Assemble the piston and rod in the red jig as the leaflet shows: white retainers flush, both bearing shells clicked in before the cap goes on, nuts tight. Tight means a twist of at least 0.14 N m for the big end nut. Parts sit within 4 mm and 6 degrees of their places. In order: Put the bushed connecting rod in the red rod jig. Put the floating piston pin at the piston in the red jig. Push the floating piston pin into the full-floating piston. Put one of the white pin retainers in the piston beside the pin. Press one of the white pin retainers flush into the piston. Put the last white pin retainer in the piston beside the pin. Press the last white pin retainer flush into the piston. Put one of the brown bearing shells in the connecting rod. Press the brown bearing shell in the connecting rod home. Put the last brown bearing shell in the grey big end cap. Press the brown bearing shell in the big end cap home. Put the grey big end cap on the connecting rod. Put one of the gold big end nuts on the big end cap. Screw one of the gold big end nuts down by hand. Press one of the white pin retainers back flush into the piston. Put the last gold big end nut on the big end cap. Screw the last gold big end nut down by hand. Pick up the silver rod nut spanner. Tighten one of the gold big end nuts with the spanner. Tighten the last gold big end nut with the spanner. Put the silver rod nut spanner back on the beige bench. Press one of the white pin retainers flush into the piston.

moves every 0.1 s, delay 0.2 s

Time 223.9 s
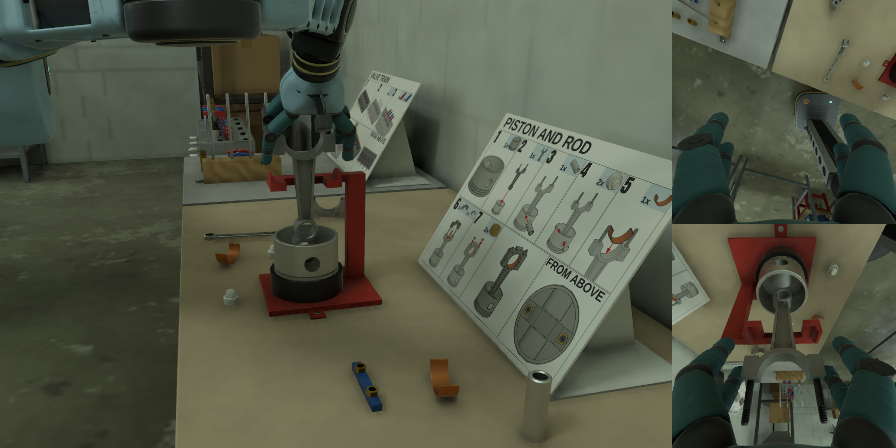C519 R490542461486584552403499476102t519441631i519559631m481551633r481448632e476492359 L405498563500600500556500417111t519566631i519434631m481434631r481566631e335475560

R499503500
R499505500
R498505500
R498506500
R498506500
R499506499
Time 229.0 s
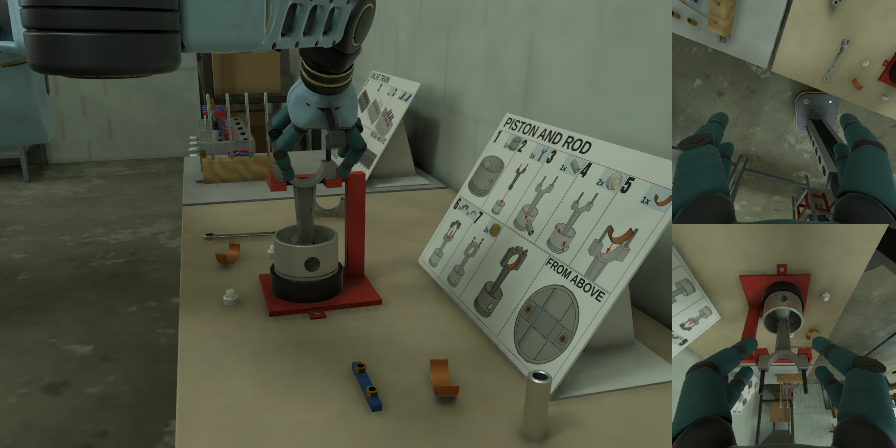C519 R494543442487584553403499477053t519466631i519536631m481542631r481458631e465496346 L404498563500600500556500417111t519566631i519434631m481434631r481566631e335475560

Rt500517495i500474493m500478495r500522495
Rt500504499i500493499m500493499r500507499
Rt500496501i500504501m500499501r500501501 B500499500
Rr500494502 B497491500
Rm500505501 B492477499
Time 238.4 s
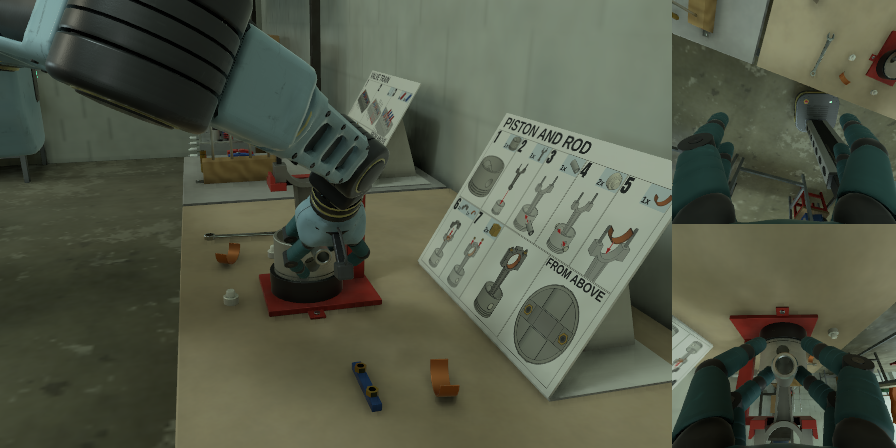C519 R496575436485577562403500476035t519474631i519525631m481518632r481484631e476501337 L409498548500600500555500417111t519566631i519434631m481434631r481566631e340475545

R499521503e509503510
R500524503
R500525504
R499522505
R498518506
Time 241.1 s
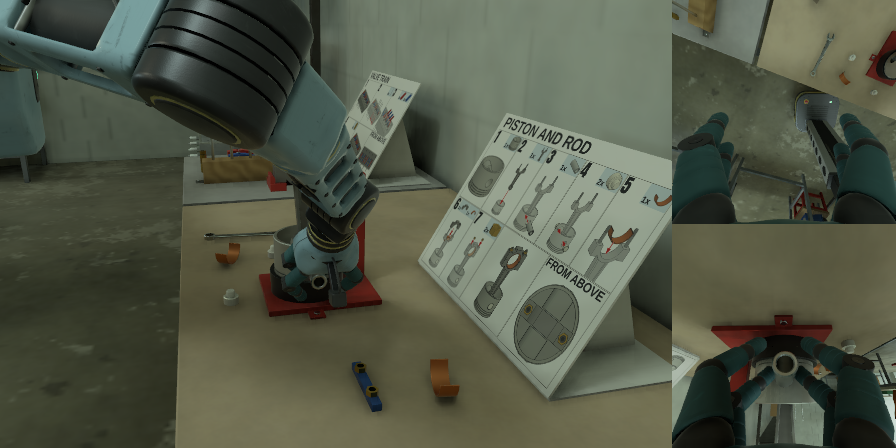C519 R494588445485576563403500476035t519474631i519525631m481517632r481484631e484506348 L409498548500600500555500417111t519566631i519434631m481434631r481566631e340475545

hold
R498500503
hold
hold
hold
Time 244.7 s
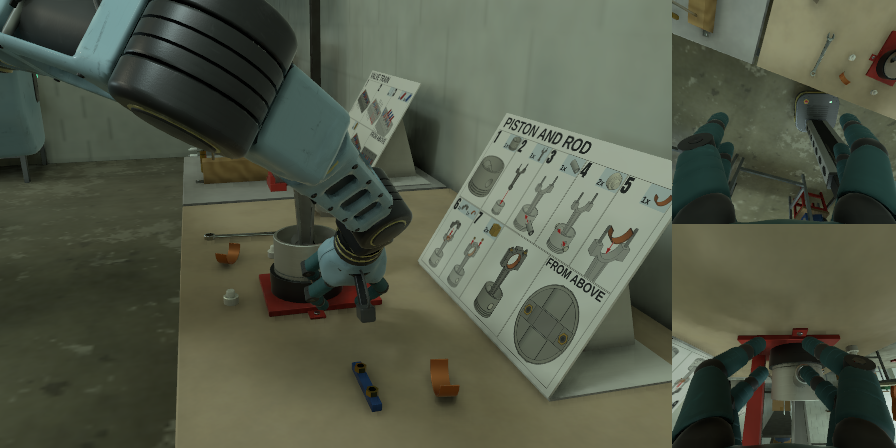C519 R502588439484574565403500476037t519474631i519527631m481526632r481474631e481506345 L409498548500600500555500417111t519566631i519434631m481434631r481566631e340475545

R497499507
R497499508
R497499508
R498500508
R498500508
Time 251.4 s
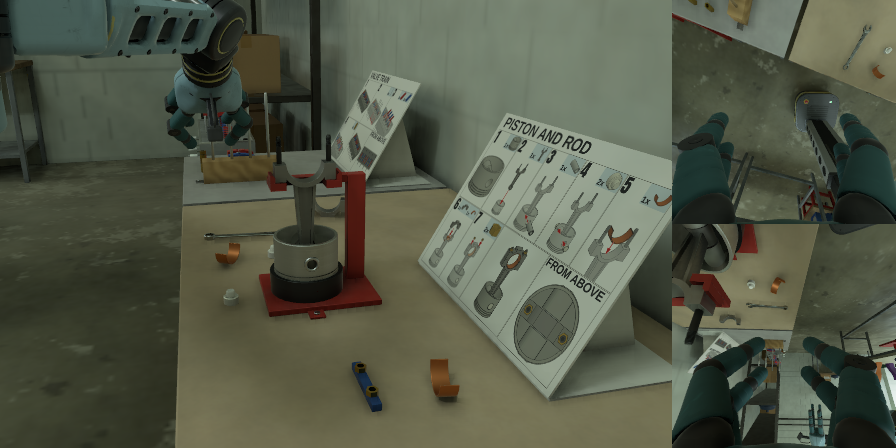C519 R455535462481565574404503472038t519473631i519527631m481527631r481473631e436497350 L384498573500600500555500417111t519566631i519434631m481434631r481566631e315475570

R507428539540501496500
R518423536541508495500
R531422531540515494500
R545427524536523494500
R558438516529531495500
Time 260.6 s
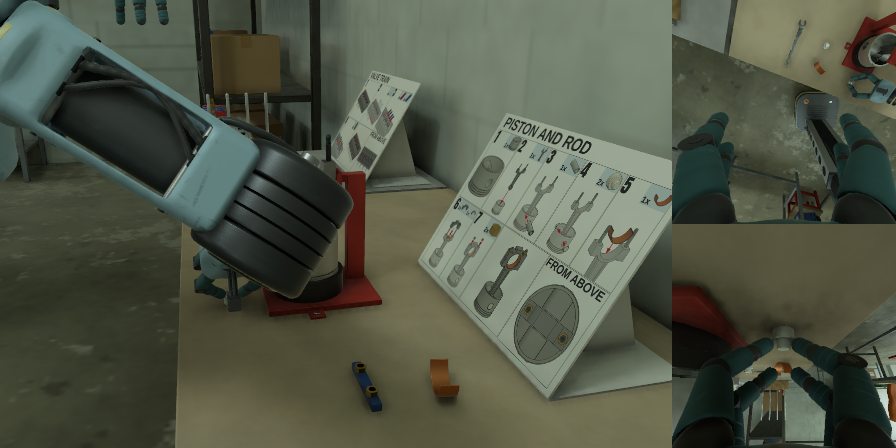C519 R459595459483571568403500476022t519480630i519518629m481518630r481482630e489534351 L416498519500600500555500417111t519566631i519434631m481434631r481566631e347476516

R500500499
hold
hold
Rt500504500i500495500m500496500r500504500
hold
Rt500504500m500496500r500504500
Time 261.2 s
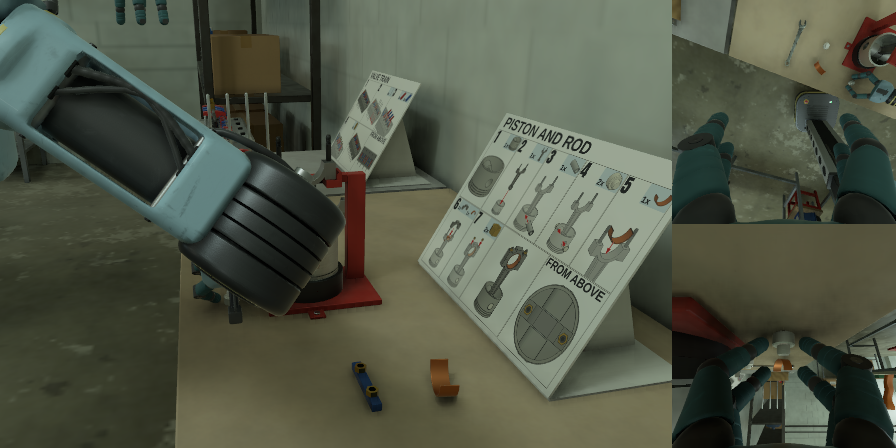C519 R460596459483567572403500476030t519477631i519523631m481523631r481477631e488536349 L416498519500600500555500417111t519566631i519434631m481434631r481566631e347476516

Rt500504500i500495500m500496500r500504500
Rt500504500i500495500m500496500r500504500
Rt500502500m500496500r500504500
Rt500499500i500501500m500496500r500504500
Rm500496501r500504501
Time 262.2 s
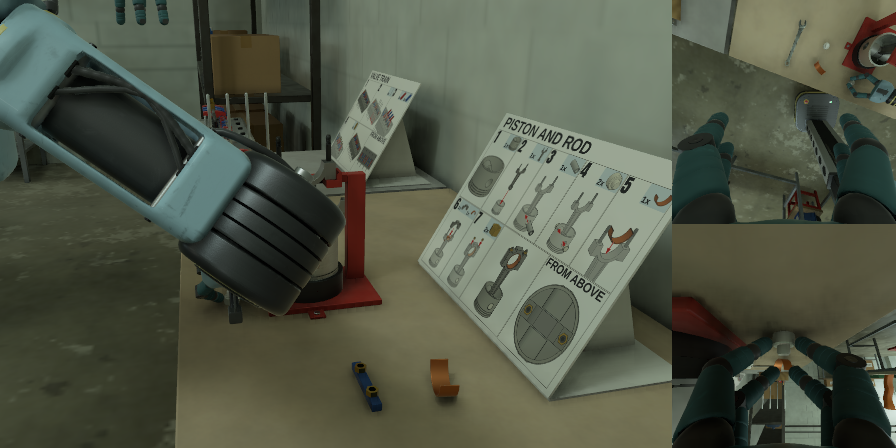C519 R460596459483567572403500476022t519481631i519519631m481512631r481488631e488536349 L416498519500600500555500417111t519566631i519434631m481434631r481566631e347476516

Rt500501500i500498500m500499500r500501500
Rt500505499i500493498m500495497r500505497
Rt500505500i500495500m500497500r500503500
Rt500501500i500498499m500497499r500503499
Rt500503498i500493497m500493497r500507497
hold
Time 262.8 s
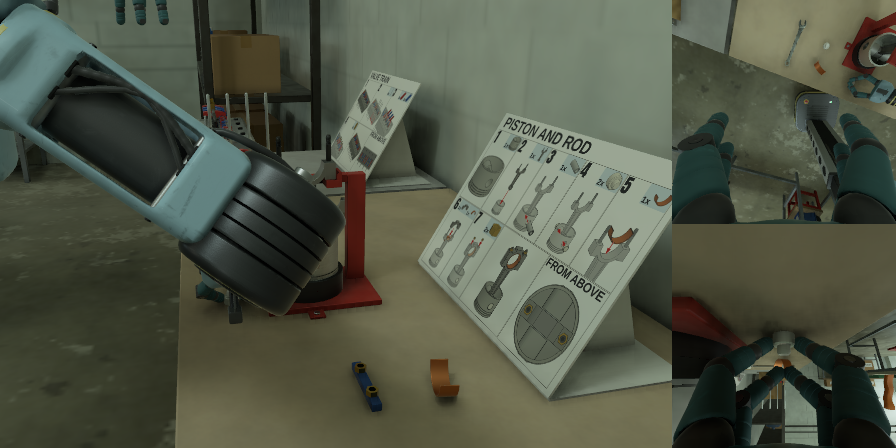C519 R459596459483567572403500476020t519482632i519518632m481507632r481493632e488536349 L416498519500600500555500417111t519566631i519434631m481434631r481566631e347476516

Rt500505499i500492498m500492497r500508497
Rt500505499
hold
hold
R499498499498500500500
R499496500496500499500
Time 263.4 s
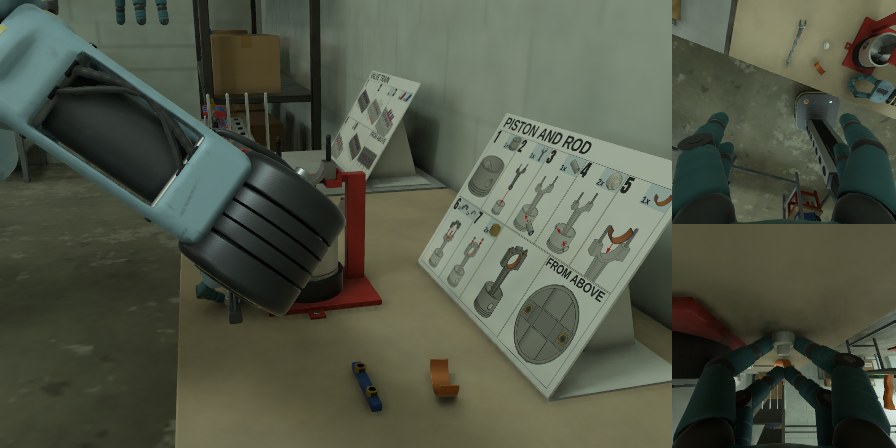C519 R459596459483567572403500476019t519482631i519517631m481506631r481494631e488536349 L416498519500600500555500417111t519566631i519434631m481434631r481566631e347476516

R499495501489500498500
R499495503482500496500
R498497505474500494500
R498499506469500493500
R498501505465500492500
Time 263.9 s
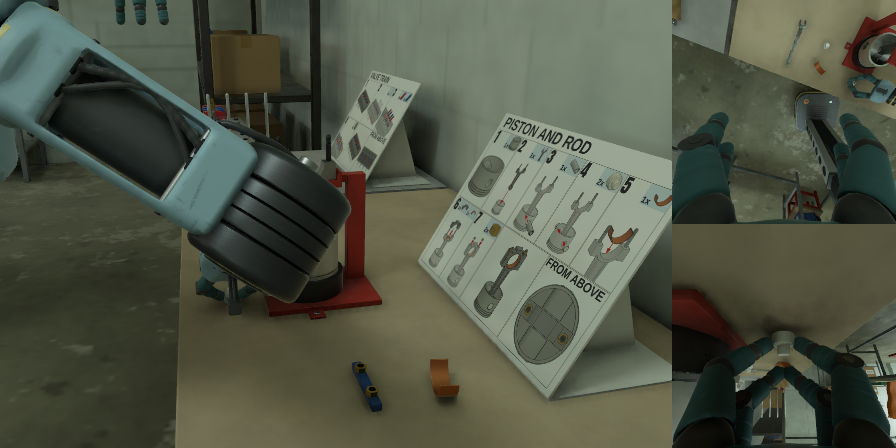C519 R459596460484573566403500477019t519482631i519517631m481506631r481494631e490534353 L416498519500600500555500417111t519566631i519434631m481434631r481566631e347476516

R498502505464500491500
R498502504463500491500
R498502504464500491500
R497502505470500493500
R497502505478500495500
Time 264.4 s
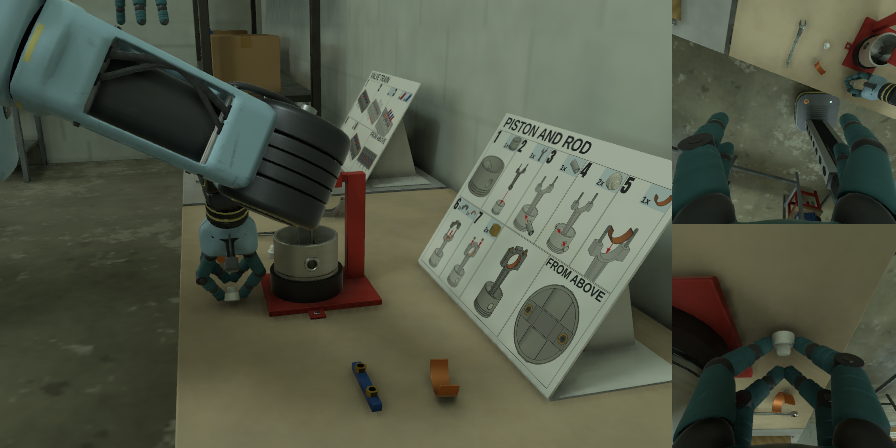C519 R459597461493595529403500477018t519482631i519517631m481506631r481494631e490528375 L416498519500600500555500417111t519566631i519434631m481434631r481566631e347476516

R497502506487500497500
R497502505
R497502506
R498502505
R498502505
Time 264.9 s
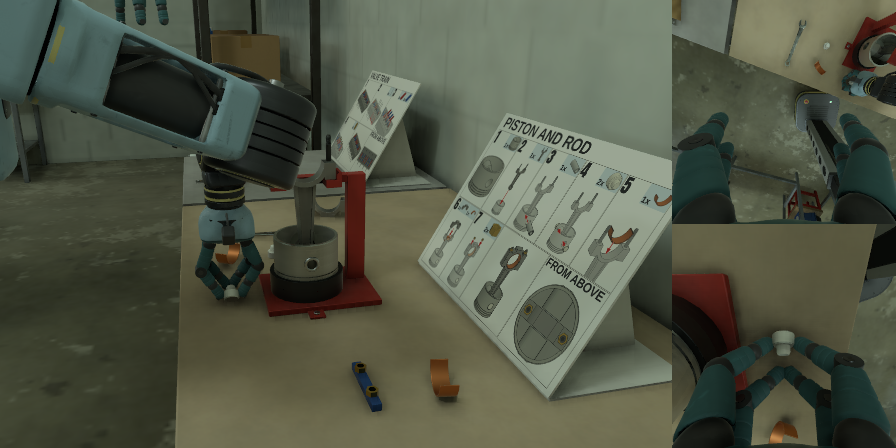C519 R459598463499600501403500477018t519482631i519517631m481506631r481494631e482526392 L416498519500600500555500417111t519566631i519434631m481434631r481566631e347475516

R499502504
hold
hold
hold
hold
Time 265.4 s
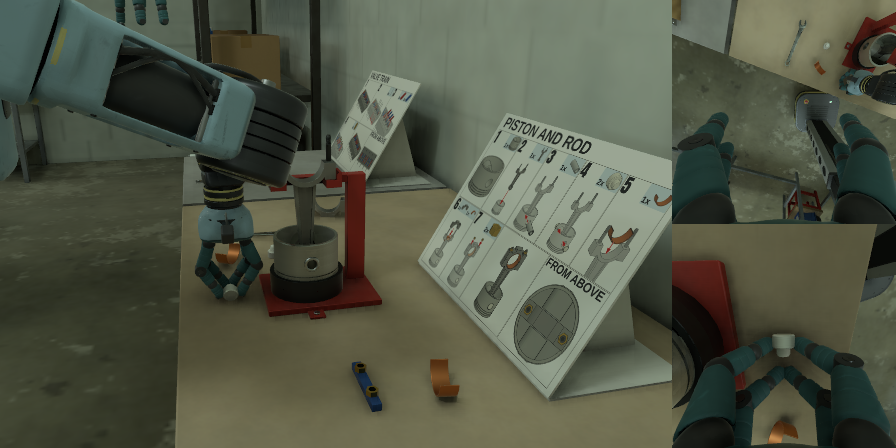C519 R458599465500600500403500477018t519482631i519517631m481506631r481494631e480526394 L416498519500600500555500417111t519566631i519434631m481434631r481566631e347476516

Rt500502500i500496499m500496499r500504499
Rt500499500i500499500m500499500r500499500
Rt500498500i500502500m500502500r500498500
Rt500496500i500504500m500504500r500496500
Rt500490499i500511499m500516499r500485499
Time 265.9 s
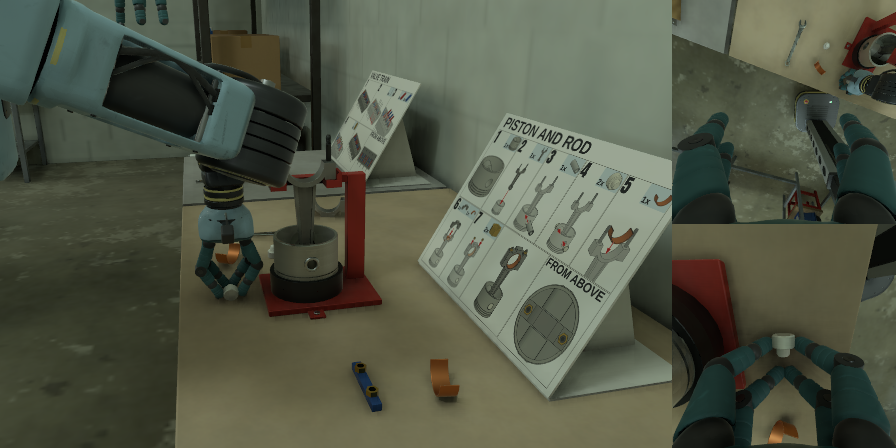C519 R458599465500600500403500477021t519481631i519518632m481507632r481492632e480526394 L416498519500600500555500417111t519566631i519434631m481434631r481566631e347476516

Rt500489500i500511500m500518500r500482500
Rt500495500i500506499m500515499r500485499
Rt500501501i500501500
Rt500503500
hold
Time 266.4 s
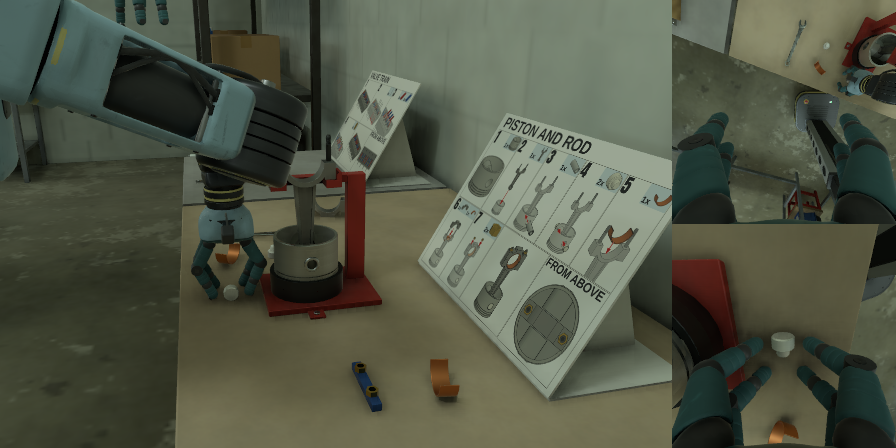C519 R458599465500600500403500477040t519471631i519527631m481524631r481476631e480526394 L416498519500600500555500417111t519566631i519434631m481434631r481566631e347476516

Rr500499500
hold
R499496499
R499489499
R501482491
R505478477
R506480471e521489477
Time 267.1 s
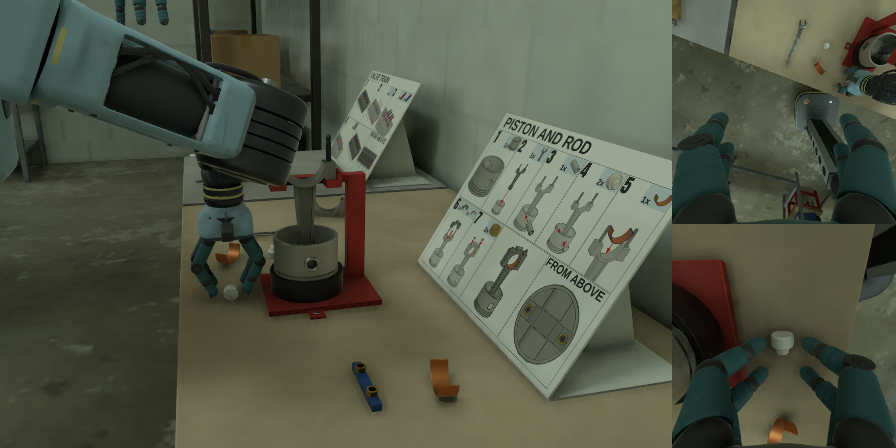C519 R458598465500600500403500477036t519474631i519526631m481526631r481474631e481526394 L416498519500600500555500417111t519566631i519434631m481434631r481566631e347476516

R505487476
hold
hold
hold
hold
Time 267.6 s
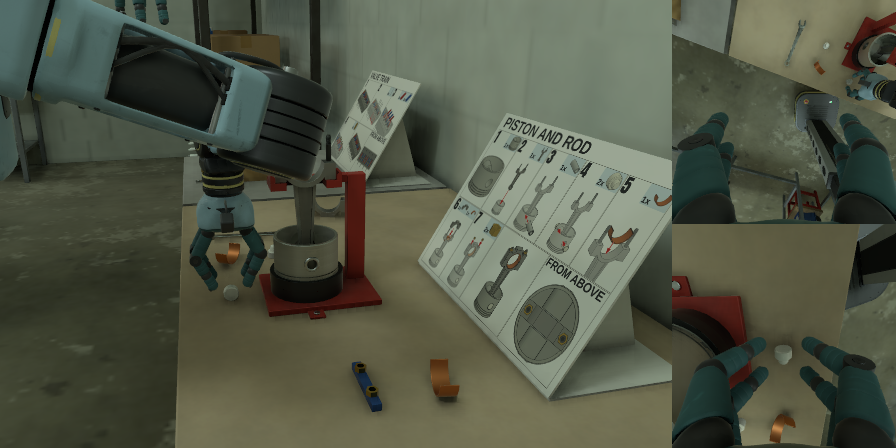C519 R460592458500600501403500477036t519474631i519526631m481526631r481474631e487522387 L416498519500600500555500417111t519566631i519434631m481434631r481566631e347475516

hold
R501503495502500500500t500502500i500497500m500497500r500503500
R502506492504500501500t500505499i500491498m500492498r500508498
R503511489506501501500t500501500i500497500m500498500r500502500
R503514488507501501500t500505499i500493498m500493498r500507498
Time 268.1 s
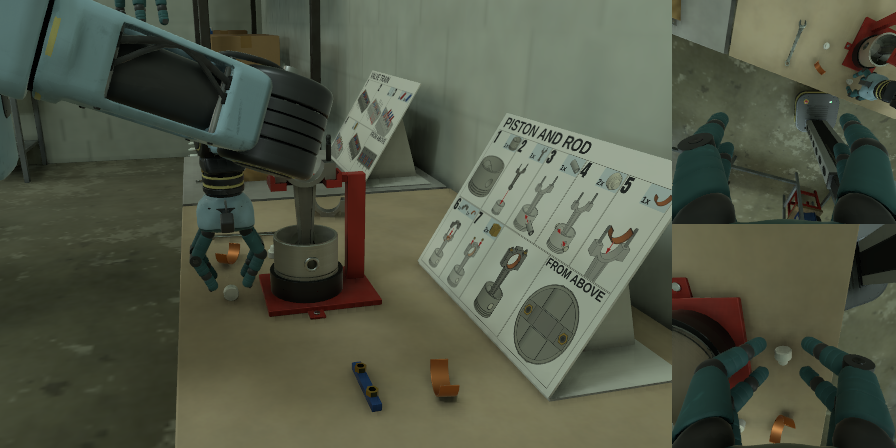C519 R460592458500600501403500477034t519475631i519525631m481525631r481475631e487522387 L416498519500600500555500417111t519566631i519434631m481434631r481566631e347475516

R503515490t500499501i500502501m500502501r500498501
R501514493504500501500
R500511496i500504501
R500508498t500499500
hold
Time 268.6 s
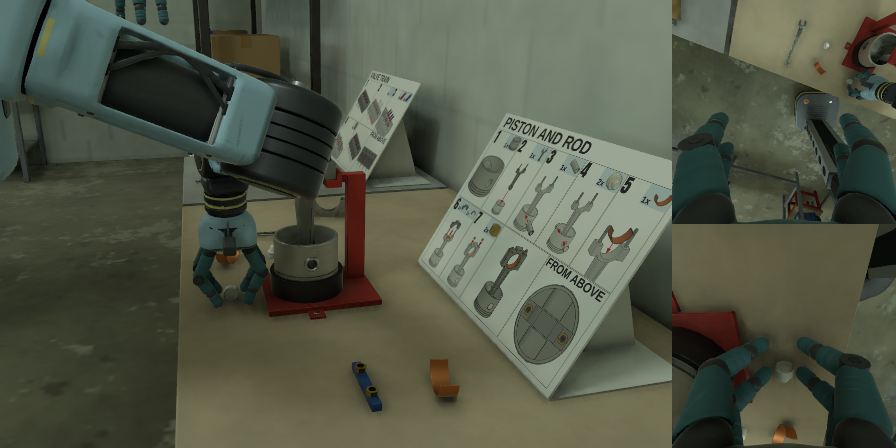C519 R461598454498600508403500478029t519477631i519522631m481522631r481478631e489525381 L416498519500600500555500417111t519566631i519434631m481434631r481566631e347475516

Rm500501500
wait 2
Rm500498501r500502501
Rm500495499r500505499
hold
Rm500495499r500505499
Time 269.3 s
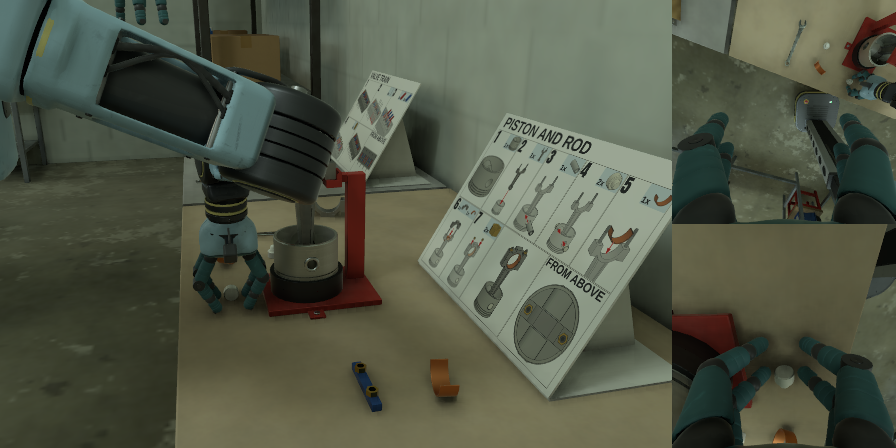C519 R461599454498600508403500477031t519476631i519524631m481522631r481478631e489526380 L416498519500600500555500417111t519566631i519434631m481434631r481566631e347475516

Rm500495499r500505499
Rm500495499r500505499
hold
Rr500505499
hold
Rm500495499
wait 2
R500495499
R500489499
R499477498
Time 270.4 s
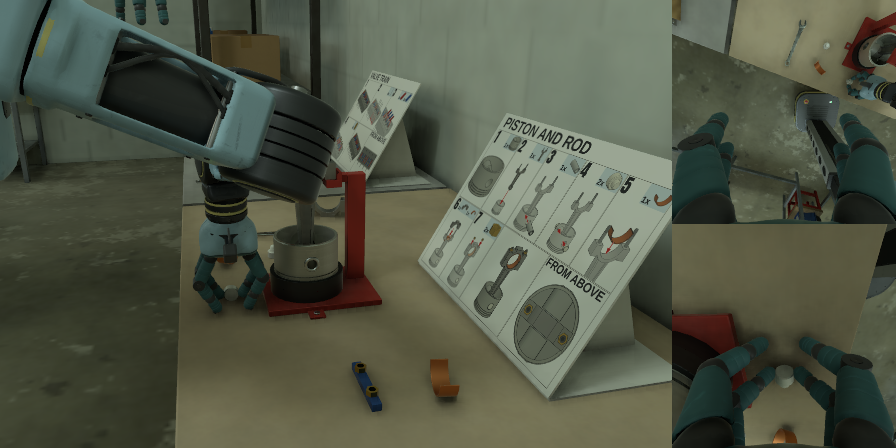C519 R461599454498600508403500477031t519476631i519524631m481518631r481483631e489526380 L416498519500600500555500417111t519566631i519434631m481434631r481566631e347475516

R498465497
R495450494
R492437491
R489428489
R487424488
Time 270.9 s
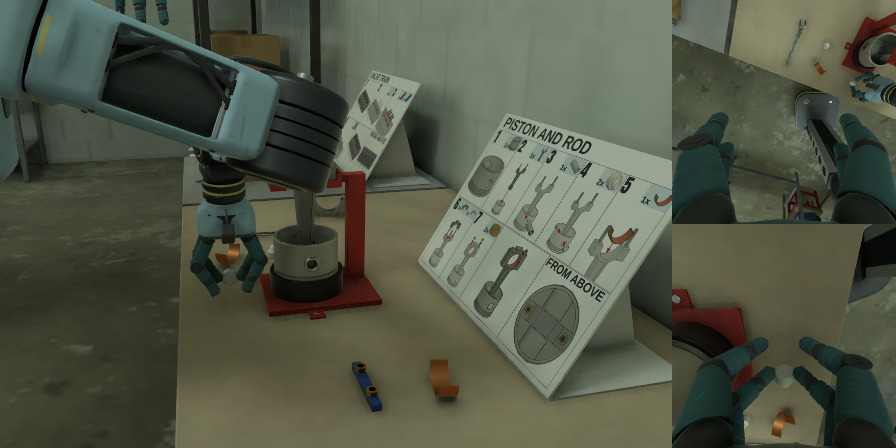C519 R460590454498600509403500478031t519476631i519524631m481518631r481483631e491522379 L416498519500600500555500417111t519566631i519434631m481434631r481566631e347475516

R487422487e509467502
R486422487e507466504
R487421486e505463506
R487421486
R487421486
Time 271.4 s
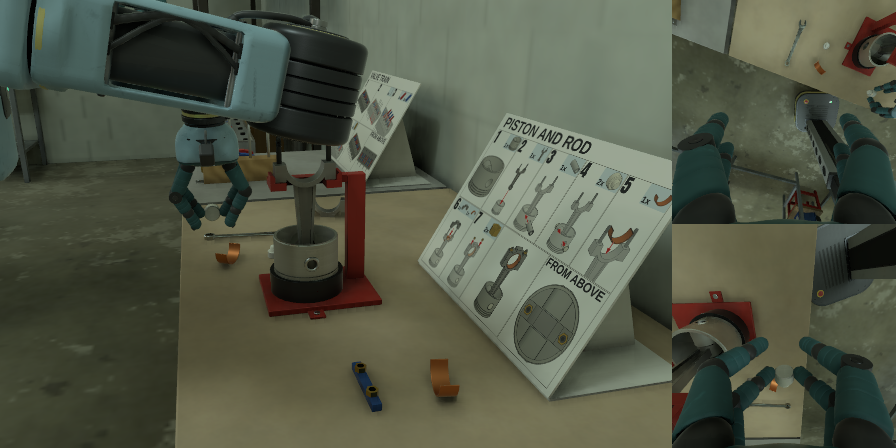C519 R456562450498600509403501478031t519476631i519524631m481518631r481482631e495511379 L416498519500600500555500417111t519566631i519434631m481434631r481566631e347476516

R486421486e500453506 Le500500500
R486421486e498442503
R486421487e495437501
R486420487e491436498
R487422486e488439495
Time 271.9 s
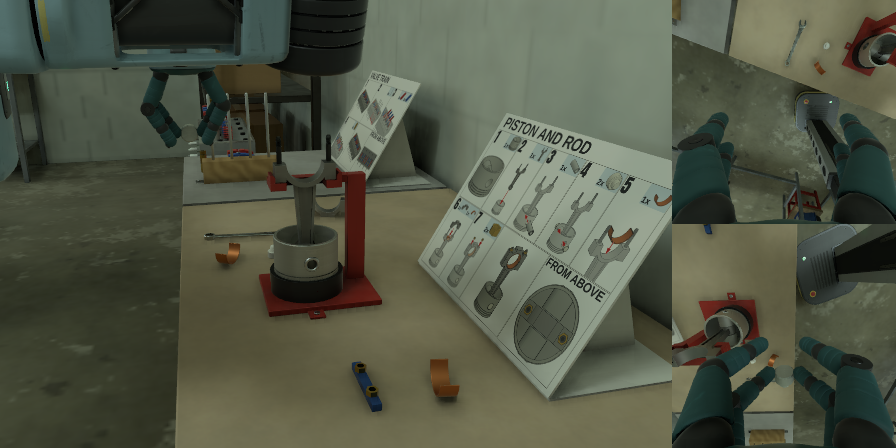C519 R451532445499600509403501478031t519476631i519524631m481518631r481482631e496495380 L416498519500600500555500417111t519566631i519434631m481434631r481566631e347476516

R494428484e487442487
R503441483499499501500e491456482
R517477486e500482479
R528516490e510509478
R536547495e516527478
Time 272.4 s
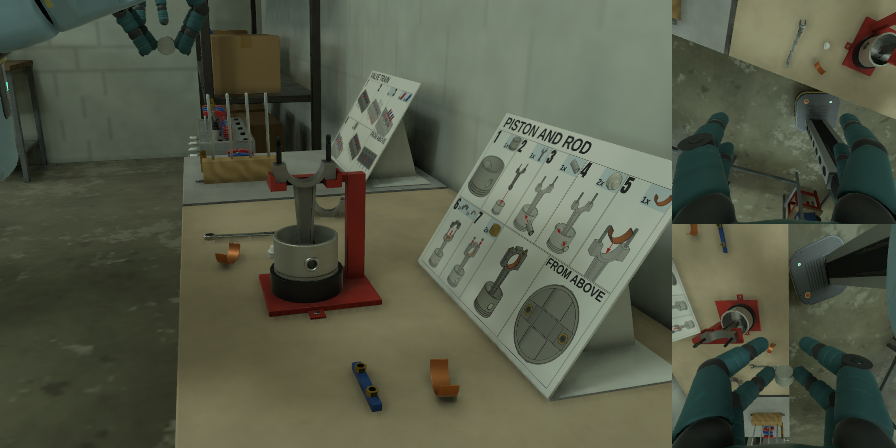C519 R448503440499600509403501477031t519476631i519524631m481518631r481482631e492472377 L416498519500600500555500417111t519566631i519434631m481434631r481566631e347476516

R538562497
R538568498
R537570497
R536570497
R537570497
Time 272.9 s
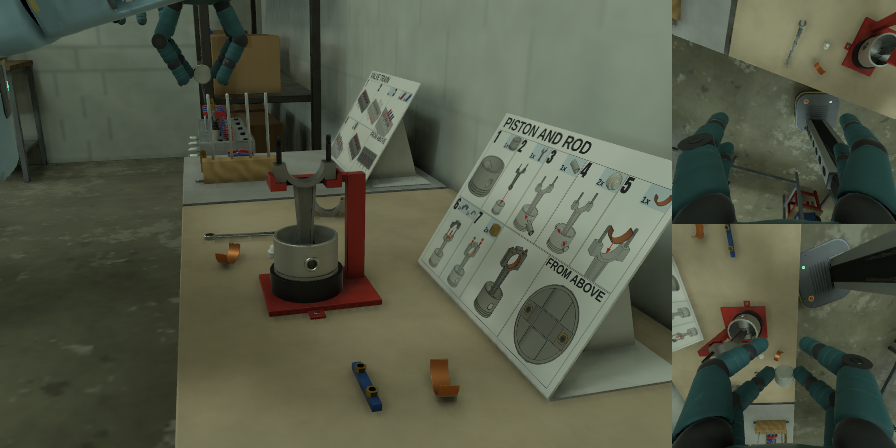C519 R461517439497600508403499477031t519476631i519524631m481518631r481482631e497480369 L416498519500600500555500417111t519566631i519434631m481434631r481566631e347475516

R537570497
R538571498
R538571498
R538571498
R538571498
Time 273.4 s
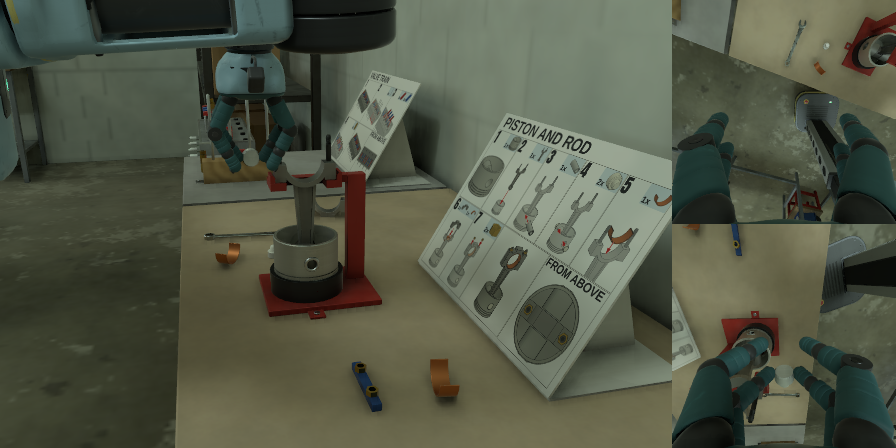C519 R477547439497600508403499477031t519476631i519524631m481518631r481482631e501497361 L416498519500600500555500417111t519566631i519434631m481434631r481566631e347476516

R537570498
R533567501
R528561504
R518548508
R510533510e496513514
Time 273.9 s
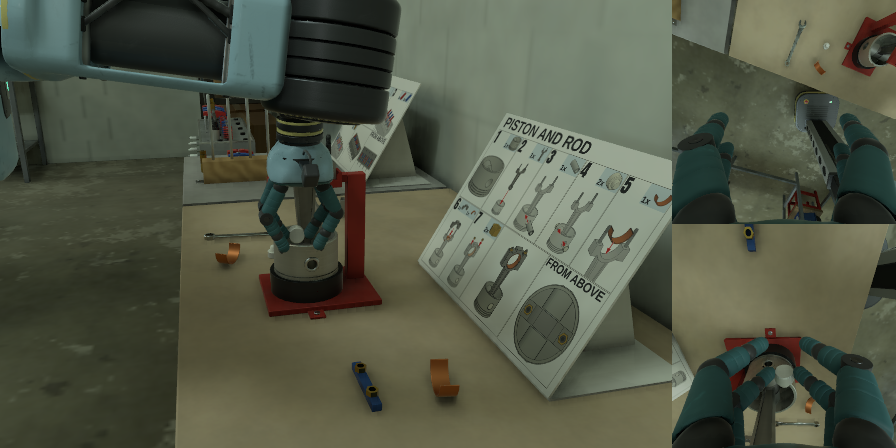C519 R490571439497600507403498477031t519476631i519524631m481518631r481482631e500507359 L416498519500600500555500417111t519566631i519434631m481434631r481566631e347476516

R503518508e498505511
hold
R500503501501500499500
R500500500
hold
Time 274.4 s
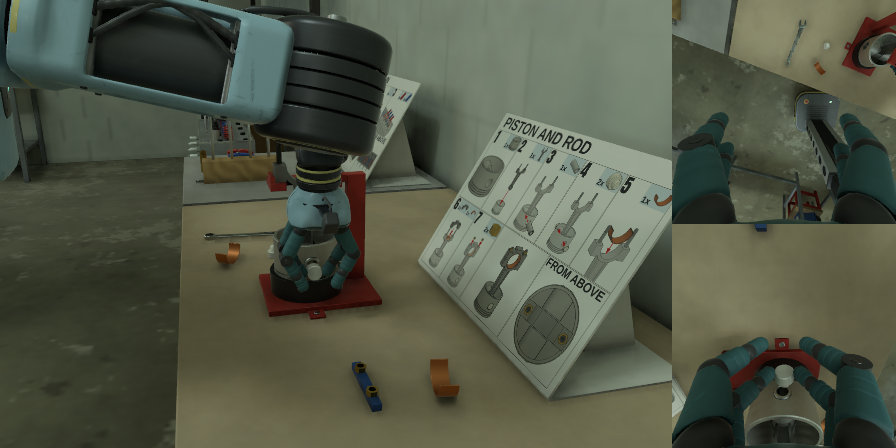C519 R494585442497600508403499477031t519476631i519524631m481518631r481482631e499512363 L416498519500600500555500417111t519566631i519434631m481434631r481566631e347476516

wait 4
R500499500
R500499502501500500500
R500499504502499500500
R499499505
R499499506
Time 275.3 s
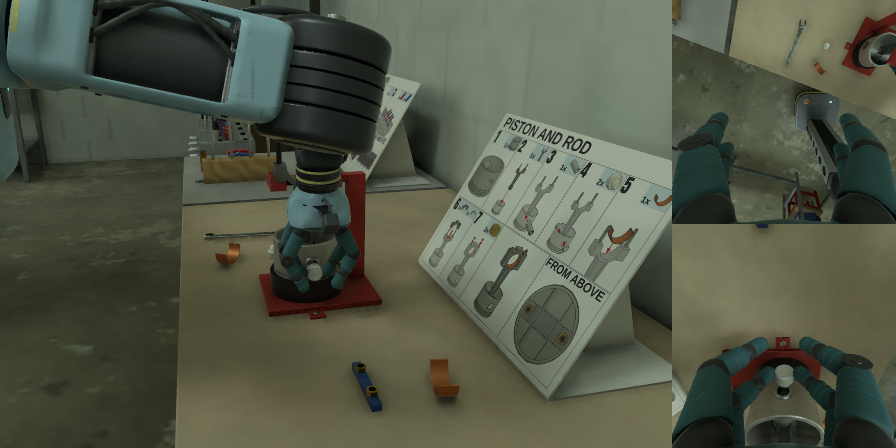C519 R494585443498600508403500477031t519476631i519524631m481518631r481482631e499512364 L416498519500600500555500417111t519566631i519434631m481434631r481566631e347476516

R498499506
R498499506
R498500506
R498500506
R498500506
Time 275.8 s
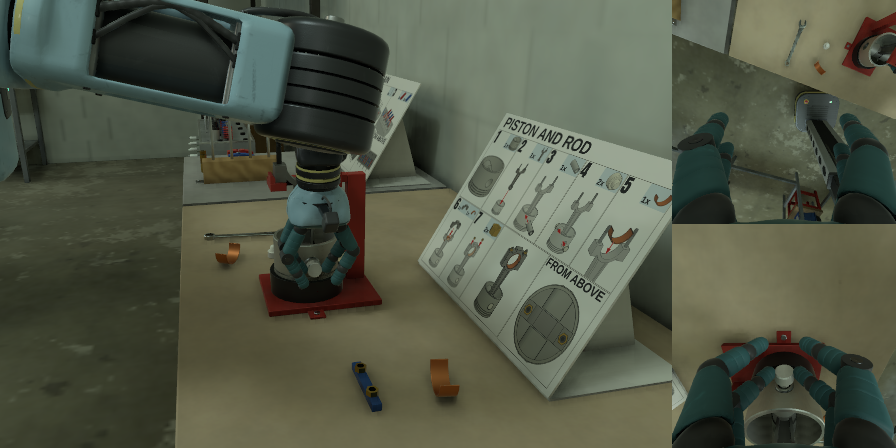C519 R494585445498600510403500476031t519476631i519524631m481518631r481482631e498512365 L416498519500600500555500417111t519566631i519434631m481434631r481566631e347476516

R498499506
R498499505
R499499504
R499499503
hold
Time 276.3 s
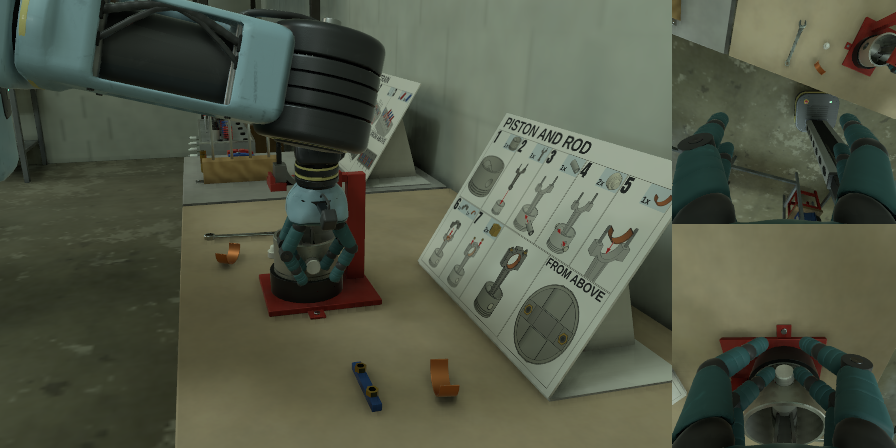C519 R493585448498600510403500476031t519476631i519524631m481518631r481482631e498512368 L416498519500600500555500417111t519566631i519434631m481434631r481566631e347476516

hold
hold
hold
R499500499m500496499r500504499
Rm500499500r500501500
Rt500499500i500501500m500501500r500499500
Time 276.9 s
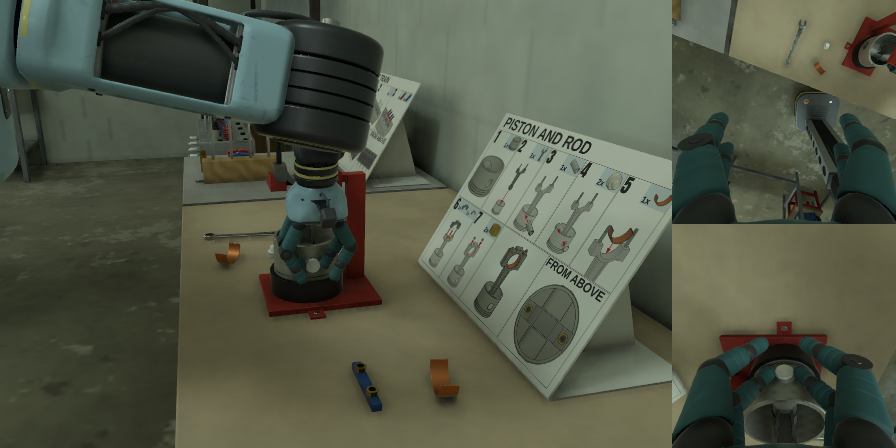C519 R493585449498600510403500476031t519476631i519524631m481518631r481483631e498512369 L416498519500600500555500417111t519566631i519434631m481434631r481566631e347476516

Rt500496500i500504500m500503500r500497500
Rt500498500i500502500m500503500r500497500
Rm500503500r500497500
hold
hold
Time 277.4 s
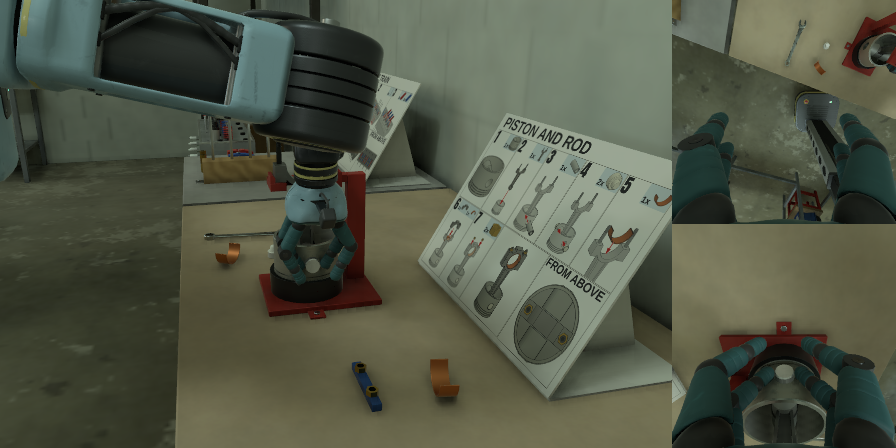C519 R493585449498600510403500476036t519474631i519526631m481521631r481480631e498512369 L416498519500600500555500417111t519566631i519434631m481434631r481566631e347476516

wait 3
R500499497
R501499494
R502499490m500501500r500499500
R503500487502500501500m500503500r500496500
R507502487512500503500m500504500
R511505489525500506500
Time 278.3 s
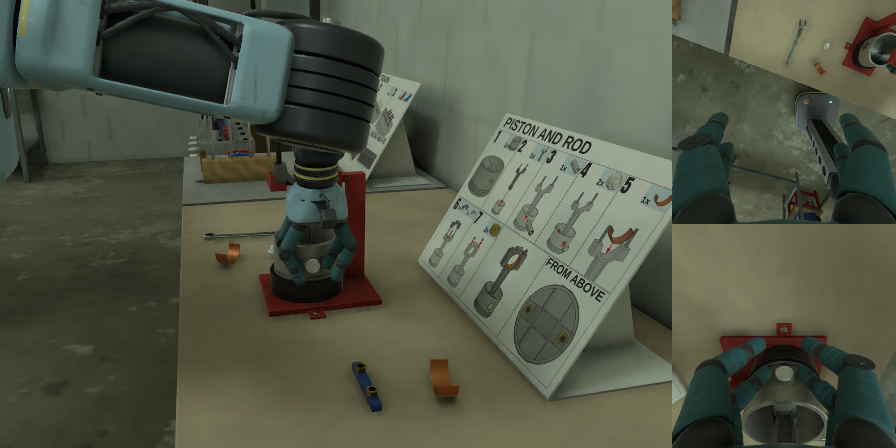C519 R493585448498600510403500476036t519474631i519526631m481522631r481478631e498512368 L416498519500600500555500417111t519566631i519434631m481434631r481566631e347476516

R514508492536500509500r500498500
R516508494543501510500
R516507496541501509500
R515505497534501507500
R511503498523501504500
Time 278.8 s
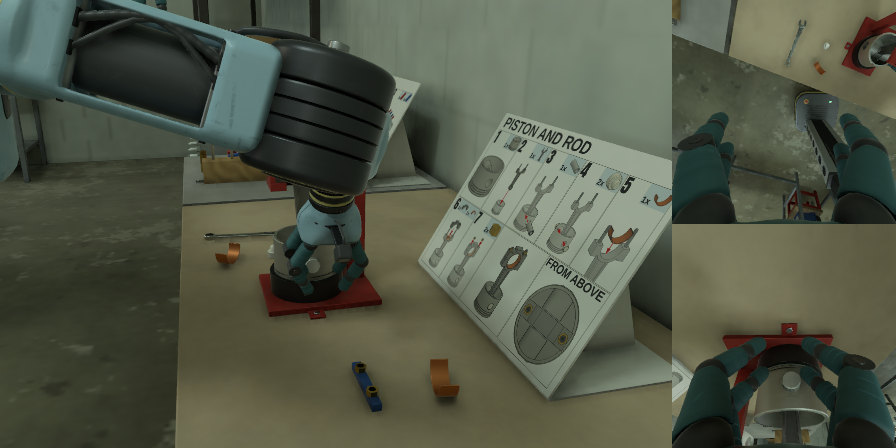C519 R497587445489592539403499475036t519474631i519526631m481526631r481474631e498517350 L416498519500600500555500417111t519566631i519434631m481434631r481566631e347476516

hold
hold
hold
hold
hold
